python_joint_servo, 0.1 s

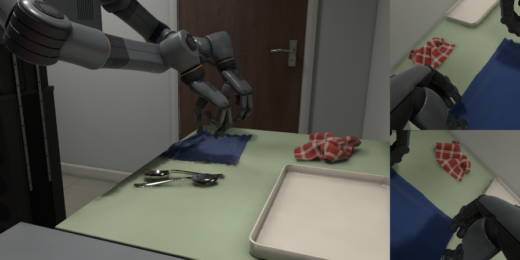R joints 52 34 -78 107 30 -73 79, 499 36 84, -17 0 -99, 97 19 -17, 29, tips 17 24 123, 26 69 124, 6 69 124, -13 40 66. L joints 12 59 -35 118 40 -62 36, 504 238 83, -18 0 -98, -96 24 17, 28, tips 17 -25 123, 26 -69 125, 6 -69 124, -13 -40 67. Torso joints 726. Base. Camera 804 -838 333, -35 90 -26, 93 37 0
right.servo_j([0.908, 0.602, -1.368, 1.866, 0.529, -1.273, 1.374])
right.gripper.move(0.029)
right.move_thumb(0.017, 0.024, 0.123)
right.move_index(0.026, 0.069, 0.124)
right.move_middle(0.006, 0.069, 0.124)
right.move_ring(-0.013, 0.040, 0.066)
left.servo_j([0.201, 1.038, -0.615, 2.061, 0.703, -1.090, 0.627])
left.gripper.move(0.028)
left.move_thumb(0.017, -0.025, 0.123)
left.move_index(0.026, -0.069, 0.125)
left.move_middle(0.006, -0.069, 0.124)
left.move_ring(-0.013, -0.040, 0.067)
torso.move(0.726)
base.move(0.000, 0.000, 0.000)

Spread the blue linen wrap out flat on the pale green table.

right.servo_j([0.896, 0.569, -1.397, 1.796, 0.438, -1.214, 1.387])
right.move_index(0.025, 0.070, 0.124)
right.move_middle(0.006, 0.070, 0.124)
left.servo_j([0.154, 1.013, -0.622, 2.037, 0.594, -1.008, 0.653])
left.move_index(0.025, -0.070, 0.125)
left.move_middle(0.006, -0.070, 0.124)
left.move_ring(-0.013, -0.041, 0.067)
